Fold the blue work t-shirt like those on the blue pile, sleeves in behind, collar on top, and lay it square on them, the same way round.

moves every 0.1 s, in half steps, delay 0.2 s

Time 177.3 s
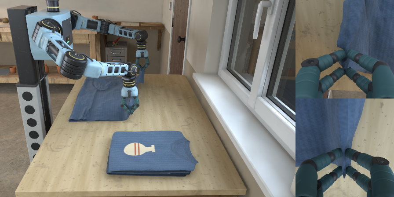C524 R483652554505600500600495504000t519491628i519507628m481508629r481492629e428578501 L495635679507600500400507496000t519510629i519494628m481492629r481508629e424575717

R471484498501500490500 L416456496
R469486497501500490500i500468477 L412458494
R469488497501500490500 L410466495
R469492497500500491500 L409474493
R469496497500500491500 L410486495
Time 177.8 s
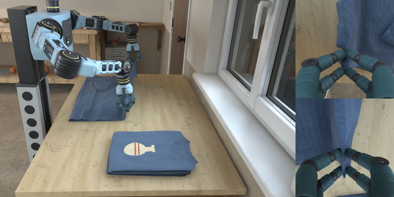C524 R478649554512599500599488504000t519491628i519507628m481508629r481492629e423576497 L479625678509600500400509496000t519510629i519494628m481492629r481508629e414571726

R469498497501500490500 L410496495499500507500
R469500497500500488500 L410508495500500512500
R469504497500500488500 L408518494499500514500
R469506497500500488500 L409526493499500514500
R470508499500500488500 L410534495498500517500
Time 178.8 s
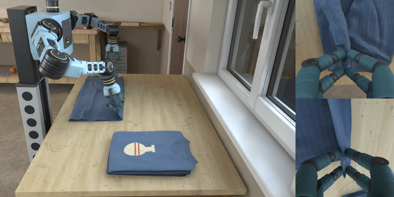C524 R466650553527596501596473504000t519491628i519507628m481509629r481492629e413574490 L443629676496600499400496496000t519510629i519494628m481492629r481509629e395567735

R481510499501500490500 L452540497
R484510500500500491500 L457542496
R484510500501500493500 L461542496
R486510499501500493500 L464542497
R487510498501500493500 L469542497
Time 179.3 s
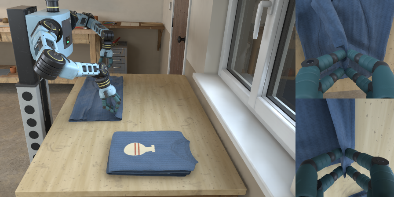C524 R462652553534594501594466504000t519491628i519507628m481509629r481492629e410574489 L432637676491600499400491496000t519510629i519494628m481492629r481509629e391568736

R488510500501500493500 L473540497
R490510499501500493500 L477540499
R491510500501500493500 L479538500
R493508499 L481538499
R493508499500500496500 L485536497
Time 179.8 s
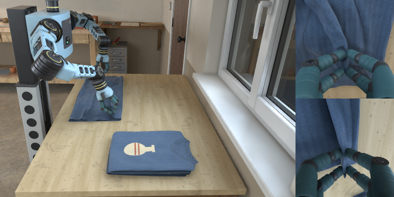C524 R460654553538592501592462504000t519491628i519507628m481509629r481492629e408575488 L426645675491600499400491496000t519510629i519494628m481492629r481509629e389569736

R493508499500500496500 L487530498
L493520499
L496510500
hold
hold
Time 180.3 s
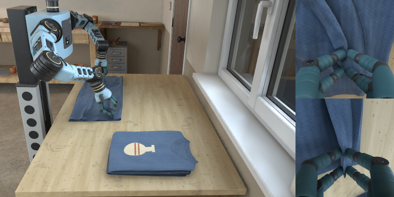C524 R459656553542591501591458504000t519491628i519507628m481509629r481493629e407576488 L423653675491600499400491496000t519510629i519494628m481492629r481509629e389571735

hold
R497500499501500502500t500518490i500472481m500470480r500528481 L497500499t500481490i500526483m500528482r500472482
R496500500500500504500t500517492i500475484m500473483r500526484 L497502499t500483491i500523485m500525484r500474484
R495500498501500506500t500512495i500481490m500479489r500520489 L496504500t500488495i500517491m500519490r500481490
R493500499499500507500t500501500i500497499m500495498r500504498 L497504499t500498499i500502499m500504498r500496498
R493500499499500507500t500494502i500508502m500506501r500493502 L496502497t500506502i500491503m500493502r500506502
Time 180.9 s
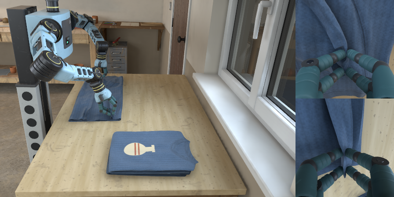C524 R459656553541591502591459504000t519491628i519507628m481509629r481492629e407576488 L423654675491600499400491496000t519510629i519494628m481492629r481509629e389571735

R494500501499502507500t500490503i500512503m500510502r500489503 L496502497t500509502i500487503m500489502r500510502
R496500500499502507500t500490502i500512502m500511502r500488502 Lt500509502i500486503m500488502r500511502
R497498499500500509500t500493501i500509501m500508501r500491501 Lt500506501m500491501r500509501
R499498498500500509500t500497500i500504500r500496500 L497500499500498500500m500496500r500504500
R500498500500500512500t500497500i500504500m500504500r500496500 L498500496502496499500t500503500i500496500m500496500r500504500
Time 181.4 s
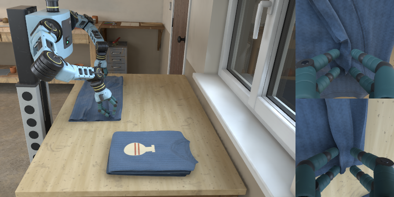C524 R458656553536593501593464503021t519481631i519518631m481518631r481482631e408576488 L423655675491600499400491496021t519519631i519482631m481482631r481518631e389572735

R500498500500500512500e515494506 L498498496502494499500
R500498500499500514500t500496500i500504500m500504500r500496500 L498498496501492497500t500504500i500496500m500496501r500504501
R500498500499500514500 L499498498499492498500m500497500r500503500
R500498500499500514500t500496500i500504500m500504500r500496500 L499498498499492498500t500505500i500496500m500495500r500505500
R500496500501500513500 L500498500500494500500
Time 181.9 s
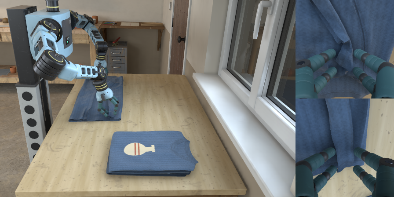C524 R458656553527596501596473503032t519476631i519524631m481524631r481476631e410575489 L423655674492600500401492493031t519524631i519476631m481477631r481523631e390572735

R500494500500500512500t500496500i500504500m500504500r500496500 L501498497502494499500t500504500i500496500m500495500r500505500
R500494500500500512500 L501498497502494499500m500497500r500503500
R500496500498500513500t500496500i500505500m500505500r500495500 L501496497502494499500t500504500i500495500m500496500r500504500
R500496500499500514500 L502496499500494500500
R500494500499500514500t500496500i500505500m500505500r500495500 L502494499500492500500t500504500i500495500m500495500r500505500
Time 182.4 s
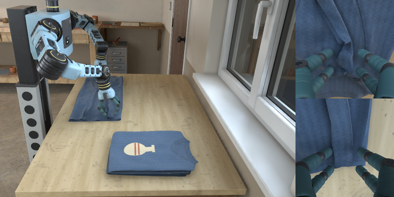C524 R458655553518598501598482503041t519471631i519528631m481529631r481472631e412575490 L423654674492600500401492488041t519529631i519472631m481471631r481529631e390572735

R502494499501500513500 L504494498499492498500t500503500
R502492499500500512500 L503494496501494497500
R500494500500500509500 L501496497r500501500
L499498498500498500500
hold
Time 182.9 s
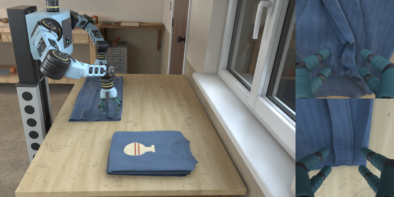C524 R458654553509600501600491504051t519467631i519534631m481534631r481466631e414575491 L424653674493600499402493483051t519534631i519466631m481466631r481534631e390572735

hold
hold
R500504500499500510500 L497502499501494506500
R500508500499500519500 L498506496502486512500e520510496
R500510500498500526500 L498508496502482517500
R501510502499500528500 L500508496502480517500
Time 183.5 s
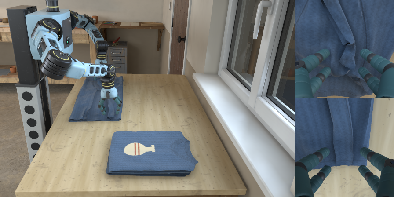C524 R458654553506600500600494504051t519466631i519534631m481534631r481466631e415575492 L424653673492600499402492482051t519534631i519466631m481466631r481534631e390572735

R498508501498500529500 L498506496502480517500
R498506501498500526500 L497504495502480517500
R494502501498498517500 L494502494502486512500
R493500499 L492500493502492508500
R490500499499500503500 L488500491
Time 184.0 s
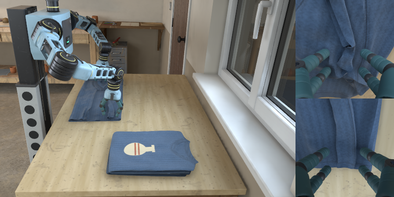C524 R458656553487599500599513504051t519466631i519534631m481534631r481466631e421578496 L423655673480598499407481468051t519534631i519466631m481466631r481534631e395575733

R486500499 L485500490501498502500
R484500500 L483500489501498502500
R482500501 L480498488
R479498500 L478498489501498502500
R478498501 L475500488
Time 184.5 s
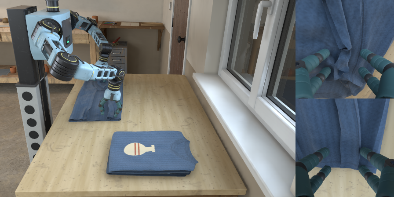C524 R456657553483598499598517504051t519466631i519534631m481534631r481466631e421578496 L422655671477597500409478465051t519534631i519466631m481466631r481534631e396576733

R475498500 L474500487501496502500
R475500500 L472500486
R472500499 L472500486
R472500499 L470500487498498501500
R470498499 L472500486499498503500
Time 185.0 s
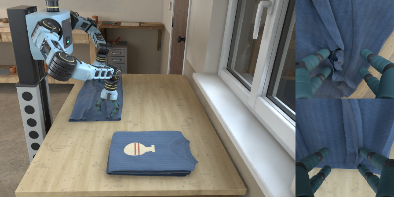C524 R452656553483599499598517504051t519466631i519534631m481534631r481466631e419578495 L417655669476597500410477463051t519534631i519466631m481466631r481534631e396577732

R470498499 L473498488
R470498499 L473498488501498502500m500501500
R470500500 L474500489501498502500
R472500499 L476500490
R472498499 L479500491499498503500
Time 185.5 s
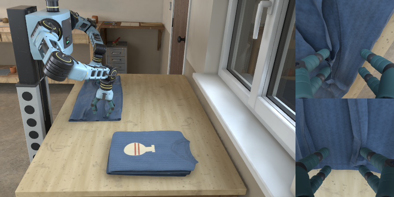C524 R446656553483599499598517504051t519466631i519534631m481534631r481466631e416577493 L411655666475597499411476461051t519534631i519466631m481465631r481534631e395578732

R474498498 L482500492
R474498498 L483500494501498502500
R477500499 L485500494501498502500
R478498498
R481496499501498497500 L495496498499498503500
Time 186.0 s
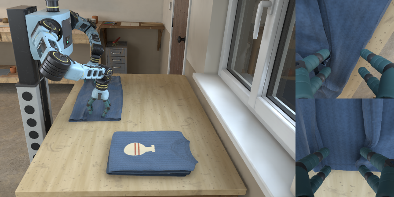C524 R441656553483599499598517504051t519466631i519534631m481534631r481466631e414576491 L407655664473596499412475460051t519534631i519466631m481466631r481534631e395579732

R483490498501494497500 L499490498498498505500
R483480498502492495500 L504480498499498507500
R485470497501490493500 L508472498500500509500
R485458497502490492500 L512462498500500509500
R486452499502490492500 L515456498499500510500
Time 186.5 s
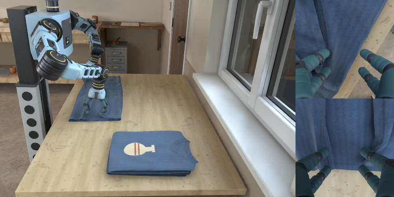C524 R437655553484599499599516506051t519466631i519534631m481534631r481466631e411575490 L406654664471596499413473459051t519534631i519466631m481466631r481534631e395579732

R486448499502492492500 L515452498499500510500
R486452499501492493500 L515454498500500509500e520486498
R489466497 L511466499
R495482498 L506482499500500504500
hold
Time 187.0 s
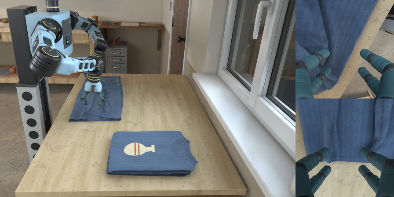C524 R434646552491600500599509513051t519466631i519534631m481534631r481466631e407570487 L409645663464593498415467459051t519534631i519466631m481466631r481534631e398577732

hold
hold
hold
L511494503500504496500t500499500i500501500m500501500r500499500
L524486507498508492500
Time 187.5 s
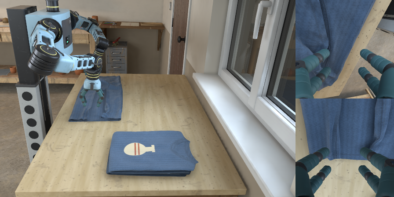C524 R434643552491600499599509514051t519466631i519534631m481534631r481466631e406569486 L410643663462593499416465459051t519534631i519466631m481466631r481534631e399576732

L541480512498514488500t500493499i500510499m500510499r500490499
L549476514497516486500t500496500i500504500m500504500r500496500
L558476518495518482500t500491498i500514497m500513497r500487497
L563478522495520482500t499500500i500501500m500500501r500500501
R497498499 L566484528496522480500t500495499i500508498m500507499r500492499
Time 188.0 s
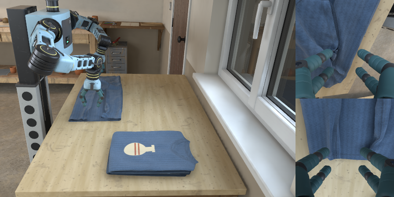C524 R434643552491600499599509514051t519466631i519534631m481534631r481466631e406569486 L417640665469595500411470466041t519529631i519472631m481472631r481528631e400575732

L568490531496524477500t500501501i500499501m500499501r500501501
L564496533497524474500t500497500i500505499m500505499r500495499
L563500536497524474500t500501501i500498501m500499501r500501501
L557504537500522475500t500497499i500504499m500505499r500495499
L553506537500520475500t500498500i500498501m500499501r500501501
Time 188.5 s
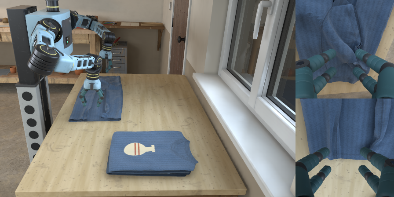C524 R434643552491600499599509514051t519466631i519534631m481534631r481466631e406569486 L431637670483599500403484482030t519525631i519478630m481478630r481522630e399572733

L544508535499516478500t500495499i500506499m500506499r500494499
L535508531499514482500t500501501i500499501m500499501r500501501
L523506521t500501501i500498501m500498501r500502501
Lr500504501
hold
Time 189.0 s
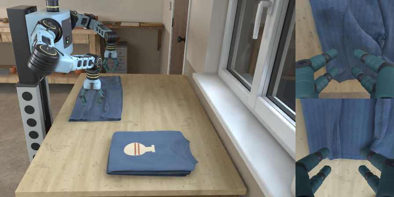C524 R434643552491600499599509514051t519466631i519534631m481534631r481466631e406569486 L442639677498600500400498495026t519523631i519480630m481480631r481520631e395569735

Lm500499500
L497498499
hold
L499502507t500497499i500504499m500504499r500496499
L500512521499500498500t500494498i500509497m500510497r500490497
L500520532t500497499i500505499m500505499r500495499
L501524538t500492498i500512496m500512496r500488496
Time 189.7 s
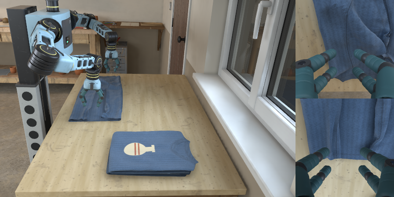C524 R434643552491600499599509514051t519466631i519534631m481534631r481466631e406569486 L443639679500600500400500496026t519522631i519479631m481479631r481521631e394569735

L501526538t500500501i500501500m500501500r500499500
L502526537t500495499i500507498m500507498r500492498
L501526534t500503502i500494503m500494503r500506503
L500528530t500502501
L499528523
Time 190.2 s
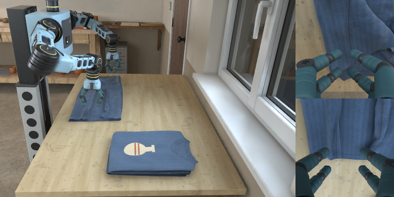C524 R434643552491600499599509514051t519466631i519534631m481534631r481466631e406569486 L444644686500600500400500496011t519515630i519489628m481489628r481511628e390567736

L500530516
L499532510r500501500
L499534507
L498536505
L498536505
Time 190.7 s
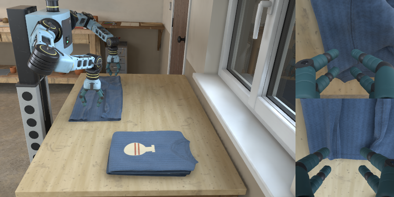C524 R434643552491600499599509514051t519466631i519534631m481534631r481466631e406569486 L444650690500600500400500496020t519518631i519482631m481482631r481518631e389567736

L497534504
L499530503
L499524503
L499516503
L500508504
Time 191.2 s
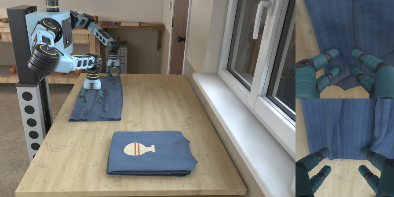C524 R434643552491600499599509514051t519466631i519534631m481534631r481466631e406569486 L444658692500600500400500496020t519518631i519482631m481482631r481518631e390570735

L502502504
L505500504
L508498502
L511498503
L513498502
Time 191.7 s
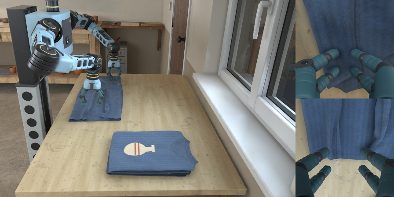C524 R434643552491600499599509514051t519466631i519534631m481534631r481466631e406569486 L445660692500600500400500496020t519518631i519482631m481482631r481518631e391571735

L514500501
L516498500
L518498499
L518498499
L513500499
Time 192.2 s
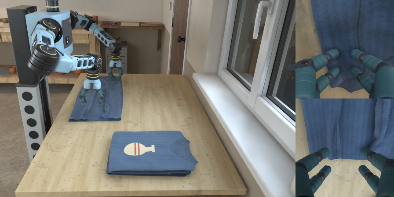C524 R434643552491600499599509514051t519466631i519534631m481534631r481466631e406569486 L448660693500600500400500496020t519518631i519482631m481482631r481518631e392572734

hold
hold
L500498500
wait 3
L504500500
L512500500
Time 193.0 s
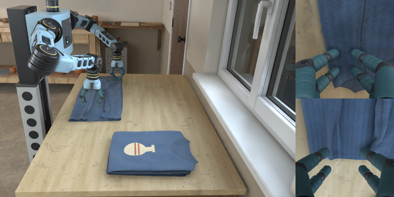C524 R434643552491600499599509514051t519466631i519534631m481534631r481466631e406569486 L451660693500600500400500496020t519518631i519482631m481482631r481518631e394573734

L517500502
L517500502
L515500503
L514500501
L512498500
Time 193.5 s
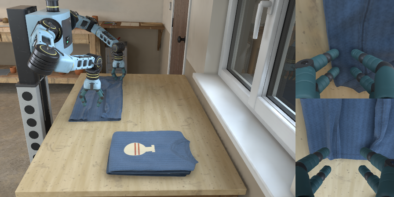C524 R434643552491600499599509514051t519466631i519534631m481534631r481466631e406569486 L454660693500600500400500496020t519518631i519482631m481482631r481518631e396574733

L511498499i500499500m500499500r500501500
L506494499
L505490497502498499500t500501500i500498500m500498500r500501500
L504476498502496499500i500499500m500499500r500501500
L501466497500494500500t500502500i500498500m500498500r500502500
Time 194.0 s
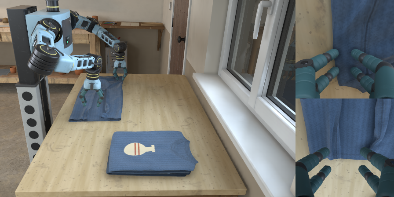C524 R434643552491600499599509514051t519466631i519534631m481534631r481466631e406569486 L456660693500600500400500496020t519518631i519482631m481482631r481519631e397575733

L501458497500492500500e500482504
L500456496500490500500t500503500i500497500m500497500r500503500
L501458490500486500500
L502458483500482500500t500503500i500497500m500497500r500503500
L500460475500480500500
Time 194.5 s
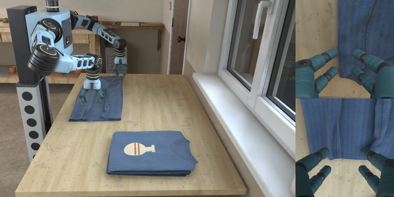C524 R434643552491600499599509514051t519466631i519534631m481534631r481466631e406569486 L457653692501600500400501492025t519521631i519479631m481479631r481521631e397572733

L500460468500480500500t500503500i500497500m500497500r500503500
L499460462500480500500
L498460455500480500500t500503500i500497500m500497500r500503500
L498460451500480500500
L499460448500480500500t500502500i500497500m500497500r500503500
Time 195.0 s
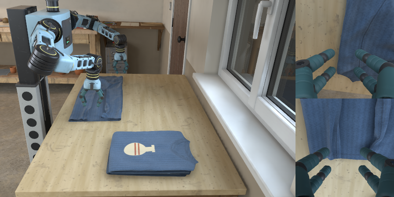C524 R434643552491600499599509514051t519466631i519534631m481534631r481466631e406569486 L457644687501600500403501477034t519525631i519475631m481475631r481525631e398571733

L499462444498482501500
L499464444498482501500t500501500
L499474457500488500500
hold
hold
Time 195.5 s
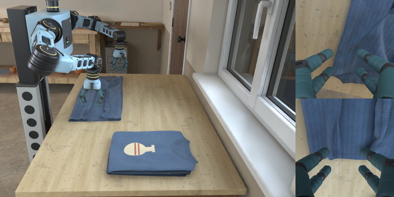C524 R434643552491600499599509514051t519466631i519534631m481534631r481466631e406569486 L457637677500600500406500465039t519528631i519472631m481472631r481528631e404573731

hold
hold
B498496500
B493486499
B486472499
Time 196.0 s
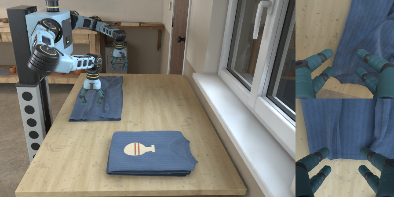C524 R434643552491600499599509514051t519466631i519534631m481534631r481466631e406569486 L457635674500600500407501462040t519528631i519472631m481472631r481528631e406573730

B479460499
B475452498
B474451498
B476455498
B481464499
